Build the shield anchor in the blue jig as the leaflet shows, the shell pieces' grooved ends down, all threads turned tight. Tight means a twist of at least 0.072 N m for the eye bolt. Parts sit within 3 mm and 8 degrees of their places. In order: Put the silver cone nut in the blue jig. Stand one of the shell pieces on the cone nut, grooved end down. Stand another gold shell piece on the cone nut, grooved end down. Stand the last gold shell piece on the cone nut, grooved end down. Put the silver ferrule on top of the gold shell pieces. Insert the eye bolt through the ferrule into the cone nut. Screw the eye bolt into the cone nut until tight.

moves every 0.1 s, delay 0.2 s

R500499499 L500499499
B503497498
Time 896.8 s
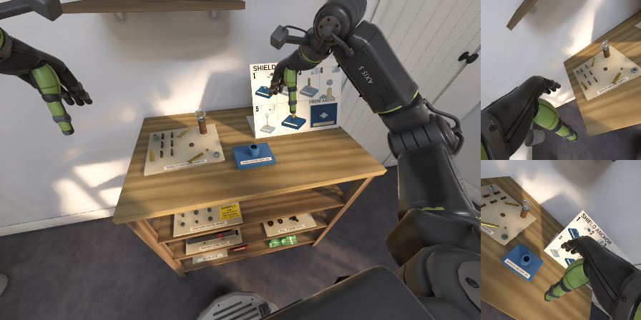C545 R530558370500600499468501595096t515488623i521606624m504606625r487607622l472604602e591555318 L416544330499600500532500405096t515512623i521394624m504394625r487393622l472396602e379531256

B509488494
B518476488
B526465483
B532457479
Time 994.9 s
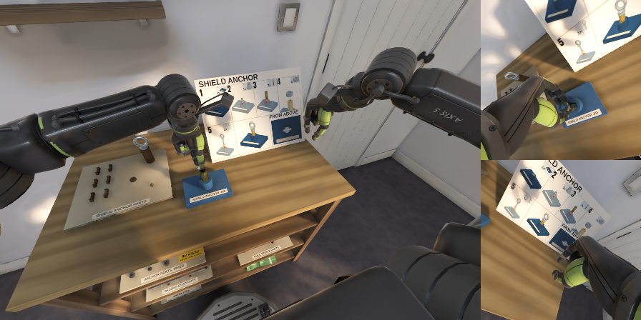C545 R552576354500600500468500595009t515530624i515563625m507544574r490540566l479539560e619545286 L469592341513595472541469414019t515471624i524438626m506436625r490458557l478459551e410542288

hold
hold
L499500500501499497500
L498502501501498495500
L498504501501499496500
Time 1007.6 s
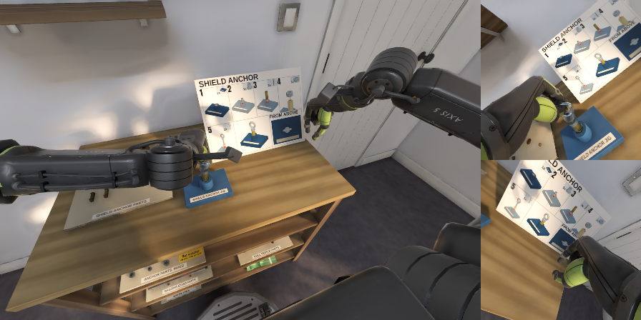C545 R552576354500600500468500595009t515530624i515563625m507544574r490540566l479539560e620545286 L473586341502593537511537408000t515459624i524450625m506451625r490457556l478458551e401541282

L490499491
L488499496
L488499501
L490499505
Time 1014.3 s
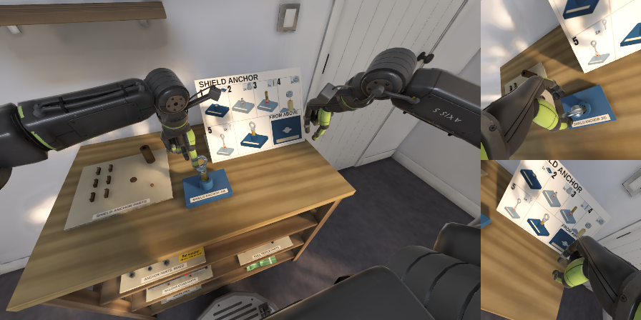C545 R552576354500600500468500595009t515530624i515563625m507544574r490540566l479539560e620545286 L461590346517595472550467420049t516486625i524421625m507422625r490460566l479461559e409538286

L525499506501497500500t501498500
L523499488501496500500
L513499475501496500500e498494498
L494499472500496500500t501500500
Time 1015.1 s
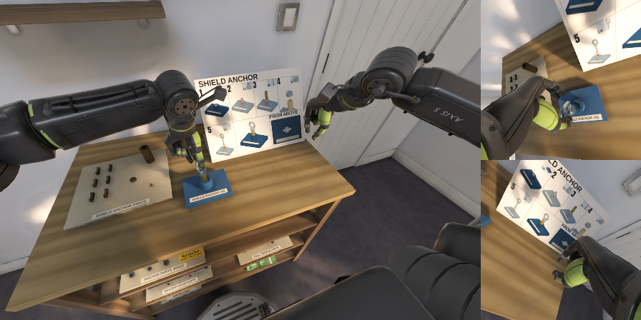C545 R552575354500600500468500595009t515530624i515563625m507544574r490540566l479539560e619545286 L464590341520595475559468426048t516485624i524421625m507422625r490460566l479461559e409536286

L504500525500496500500t499498500
L520499515500496500500
L526499500500496500500
L520499483501496500500e507495502
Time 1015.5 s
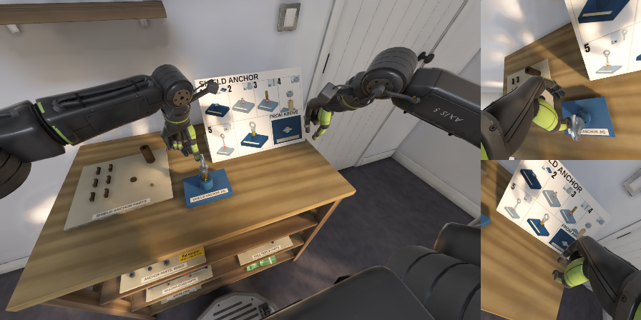C545 R552576354500600500468500595009t515530624i515563625m507544574r490540566l479539560e620545286 L463591350521595475562467429049t514486624i524421625m507422625r490460566l479461559e413538288

L508499472501497500500
L493499473500497500500
L483499480500497500500
L482499490500498500500
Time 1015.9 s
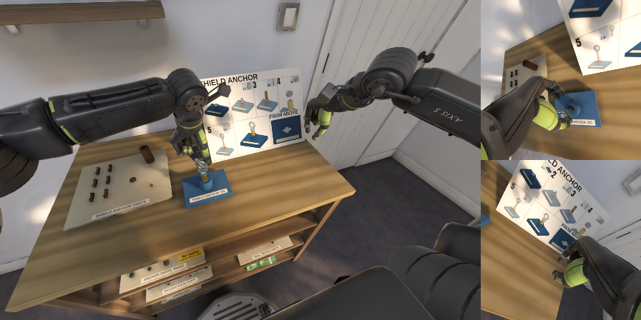C545 R552576354500600500468500595009t515530624i515563625m507544574r490540566l479539560e619545286 L468591341523595477566468432047t516484624i524421625m507422625r490460566l479461559e413536288

L485499497t498501500
L490499499499499500500
L494499499
hold
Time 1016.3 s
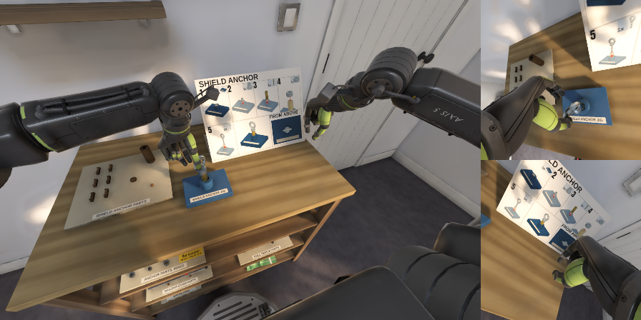C545 R552576354500600500468500595009t515530624i515563625m507544574r490540566l479539560e620545286 L462591339523595477568467434049t515486624i524421625m507422625r490460566l479461559e408536285

hold
Lt500499500
hold
Lt500498500
L501499497
L502499495
hold
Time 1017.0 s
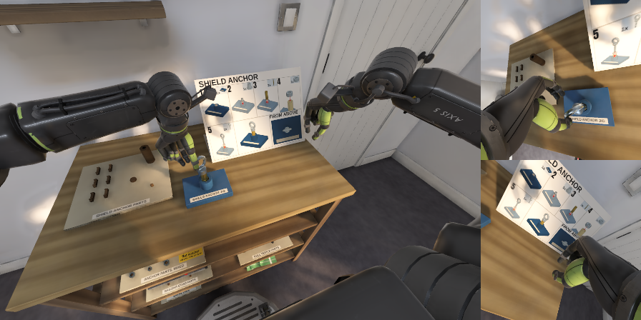C545 R552576354500600500468500595009t515530624i515563625m507544574r490540566l479539560e619545286 L462591339523594477568467435049t515486624i524421625m507422625r490460566l479461559e408537285

L500499497
hold
Lt500501500
hold
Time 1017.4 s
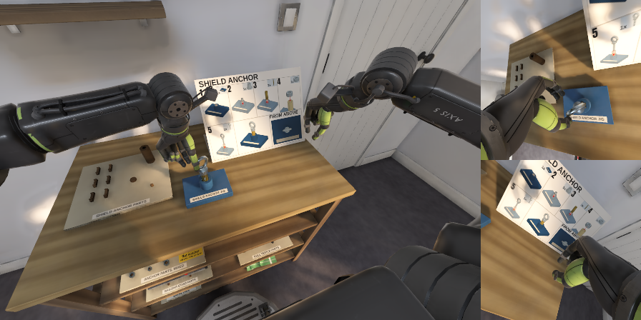C545 R552576354500600500468500595009t515530624i515563625m507544574r490540566l479539560e619545286 L463591338523595477568467434048t515484624i524421625m507422625r490460566l479461559e407537285

hold
L503496499503500503500t500495500i500505500m500505500
L507494499506499506500
L510492499508497508500i500505500
L512490499509497510500t500495500i500505500m500504500
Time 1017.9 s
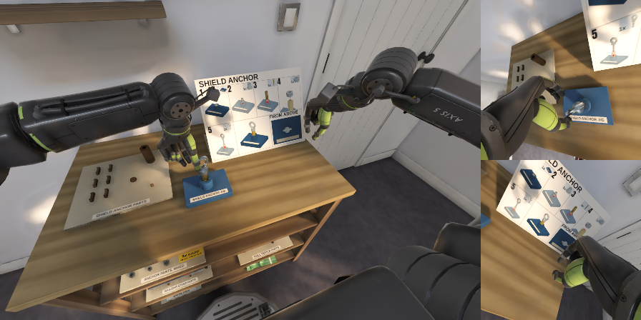C545 R552576354500600500468500595009t515530624i515563625m507544574r490540566l479539560e620545286 L464590338521596480569471434044t515483625i524424625m507424625r490460566l479461559e408536285

L512491498509497511500t500496500i500505500m500504500
L511492498509497510500t500496500i500505500m500504500e522486505
L509493499507498508500t500495500i500505500m500504500
L506494499505498505500t500495500i500505500m500504500
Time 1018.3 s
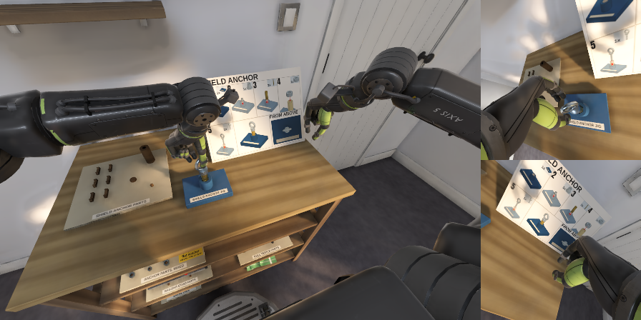C545 R552576354500600500468500595009t515530624i515563625m507544574r490540566l479539560e619545286 L469587339505600495575493435032t515477625i524431625m507430625r490460566l479461559e418530288

L502497499503499503500t500495500i500505500m500504500
Lt500495500i500505500m500504500
Lt500495500i500505500m500504500
Lt500495500i500505500m500504500
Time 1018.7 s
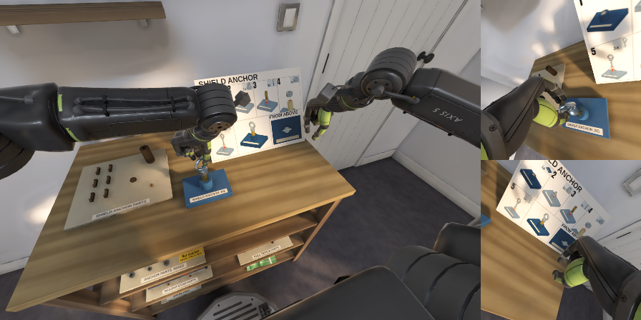C545 R552576354500600500468500595009t515530624i515563625m507544574r490540566l479539560e619545286 L470585339499600500577501436021t515472625i524436626m507434625r490460566l479461559e422528289

L500499498t500495500i500506500m500504500
Lt500495500i500506500m500504500
Lt500495500i500506500m500505500
L499499498500502500500t500497500i499501500
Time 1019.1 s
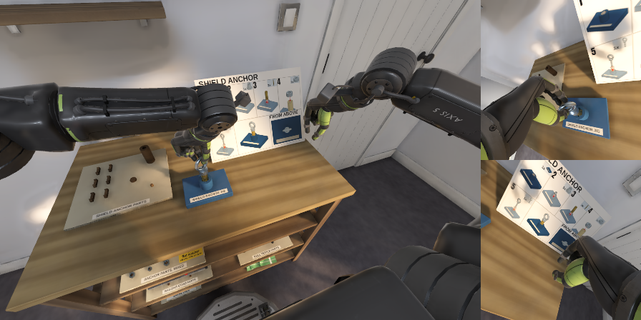C545 R552576354500600500468500595009t515530624i515563625m507544574r490540566l479539560e619545286 L470585339500600500577500436011t515466625i524442626m507439625r490460566l479461559e422528289

L499499498500512500500t500500499m500505500
L499499499500524499500t500497499i499504499m499500500
L499499499500534499500t501488496i499509497m499503498r500500499l500500499
L499499499500541500500t502478493i498513496m499507496r500500497l500500497e466503485
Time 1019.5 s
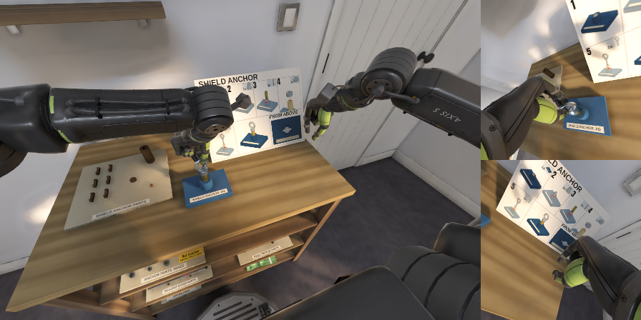C545 R552576354500600500468500595009t515530624i515563625m507544574r490540566l479539560e619545286 L470585339500600500568500426008t515466625i524443626m507443625r490460566l479461559e419528288

L499499498500543500500t503472489i497515494m499511494l501500497
L500498498500544499500r500500497
L500498499500545499500m500511494r500500497l501499497e469512483
L500499499500544499500
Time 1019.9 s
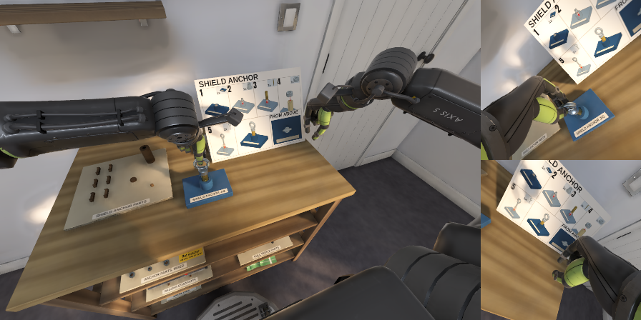C545 R552576354500600500468500595009t515530624i515563625m507544574r490540566l479539560e619545286 L471585339500600499505499400004t514463624i525445626m505443624r490460563l479461557e402531281

L500498498500543499500i495514494m500511495r500500497
L500498498500543499500r500500497l500500498
L499498499501543499500
L499498499501542499500i496516494m499509496r500499497l500500498
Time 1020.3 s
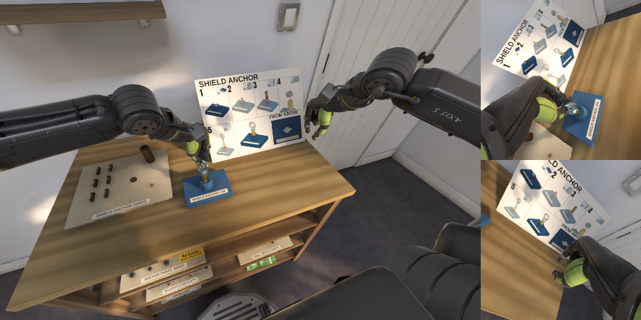C545 R552576354500600500468500595009t515530624i515563625m507544574r490540566l479539560e620545286 L471586339500600499450499414004t515463625i525445626m507444624r490460560l479460554e395536276

L499498499501543500500
L500497498501544500500t500474488i496518492m500506497l500499499e517516516
L500498498500538500500
L500498498500529500500t496474488i497521491m500501499r499499499l500499499
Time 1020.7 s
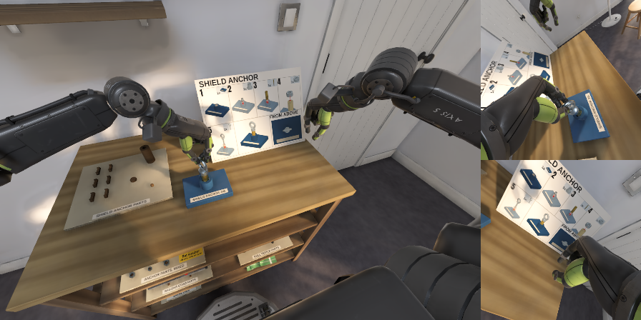C545 R552576354500600500468500595009t515530624i515563625m507544574r490540566l479539560e620545286 L471586339500600500408500460004t519463625i524441627m506448623r490459557l479460552e395546278

L499498498501518500500
L499498498501508500500t493475489i498520492l500499499
L499498497500503500500i495519493m500500501r500499499
Lt492475489m500505498
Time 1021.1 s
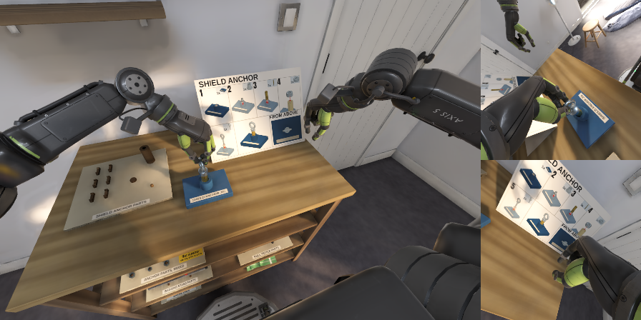C545 R552576354500600500468500595009t515530624i515563625m507544574r490540566l479539560e619545285 L471586339500600501400500495003t521464625i526441627m506449622r490458556l478459551e401550283

L499498498
Lt493475489i495521492m500505497r500499500
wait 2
L499498498500484501500t495485495i498512496m499503498
L499499498500469501500t499497499i500502499m500501499e483487487
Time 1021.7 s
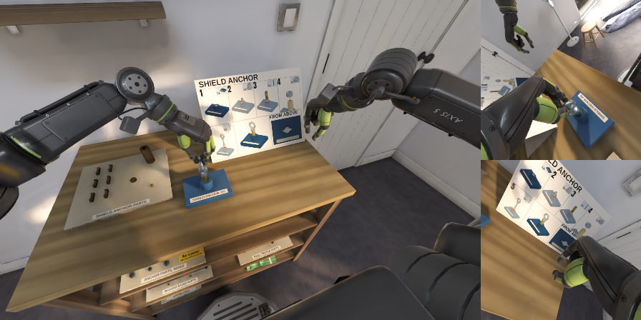C545 R552576354500600500468500595009t515530624i515563625m507544574r490540566l479539560e620545286 L471586339500600500400500496003t520464625i524441627m506449622r490457556l478458551e401550283

L499498498500477500500t501501500i500497500m500498500
Lt502503499i500494500m501497500
L500499499t501507499i501489500m500492500r500501501l500501501
L500499499t498516499i499486499m500483501r500502504
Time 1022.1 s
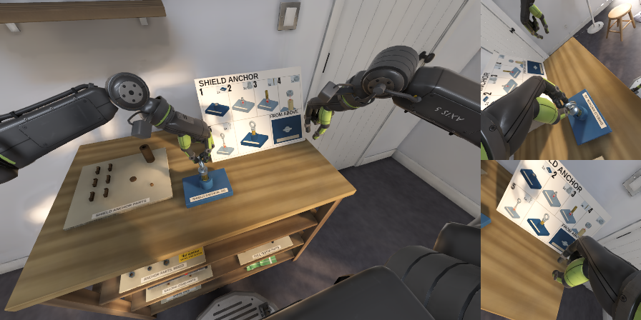C545 R552575354500600500468500595009t515530624i515563625m507544574r490540566l479539560e620545286 L471584339500600500406500466007t519466625i524441627m506447623r490457556l478458551e396546279

L499491499t496511500i499490499m500483502r500503506l501502505
L497482497i499496499m500489502r500501504l501501504
L490475490t497500500l501502504
L482473481m500500501r500500502l500501505
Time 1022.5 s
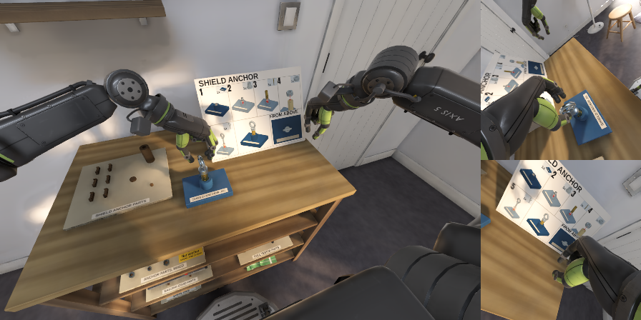C545 R552575354500600500468500595009t515530624i515563625m507544574r490540566l479539560e619545286 L470581339500600500406500467035t516478624i524427626m506429624r490460561l479460555e396544279

L475476475i500501500
L472483472r500500502e476492475
L474488474r500500502
L480491480r500500502
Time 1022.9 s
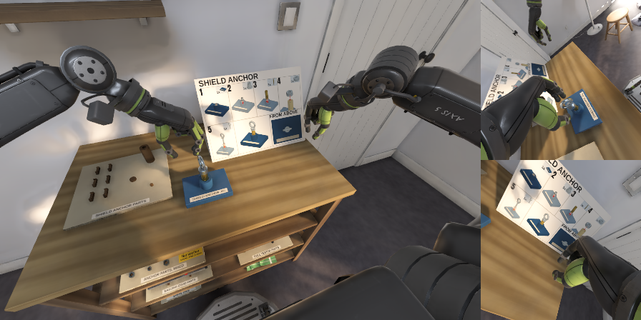C545 R552575354500600500468500595009t515530624i515563625m507544574r490540566l479539560e619545286 L462572331500600500406500467034t515478624i524428626m506429625r490459563l478461559e390541274

L488494487r500500502
L493496492
L496497496r500500501
L498498497
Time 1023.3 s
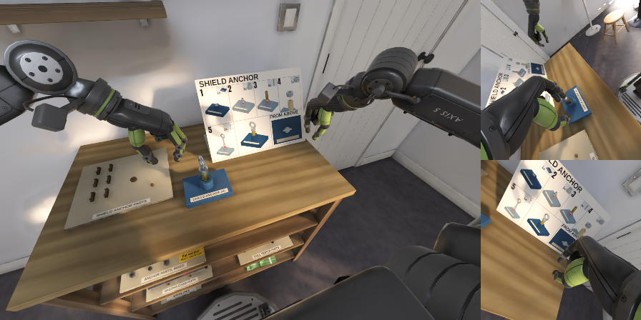C545 R552576354500600500468500595009t515530624i515563625m507544574r490540566l479539560e620545286 L455569324500600500406500467034t515478624i524429626m506429625r490459565l478461560e383540265

hold
hold
hold
hold
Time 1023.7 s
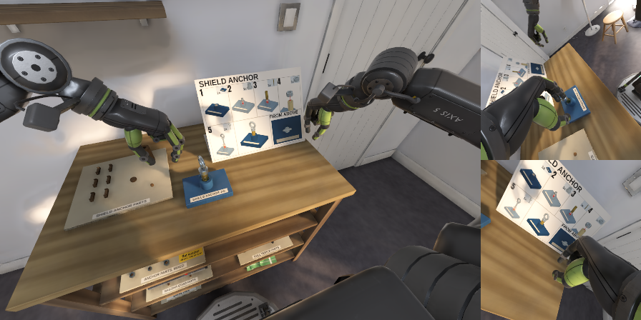C545 R552576354500600500468500595009t515530624i515563625m507544574r490540566l479539560e620545286 L454569323500600500406500467034t515478624i524429626m506429625r490460566l478461560e382540264

hold
hold
L499499499
hold
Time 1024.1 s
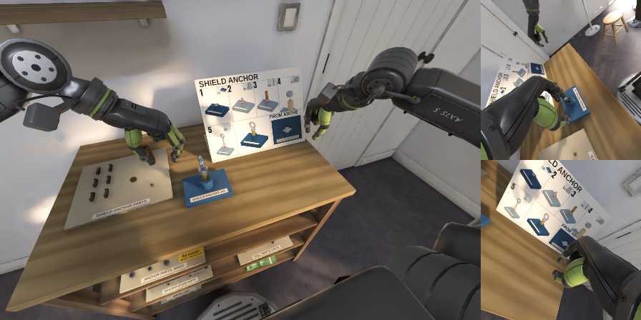C545 R552576354500600500468500595009t515530624i515563625m507544574r490540566l479539560e620545286 L454569323500600500406500467034t515478624i524429626m506429625r490460566l478461560e382540264

done
